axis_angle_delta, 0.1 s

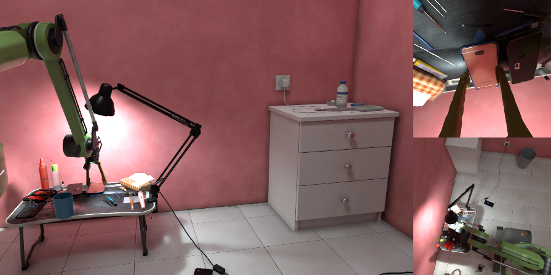R 229 881 289, -1 38 -92, -100 -1 0, 60. Camera 491 -724 859, 18 96 -23, 98 -18 -2

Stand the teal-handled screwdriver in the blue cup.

position: 1.7 -3.4 1.3; rotation: -0.13 0.09 0.99 4.7; gripper: 2.5
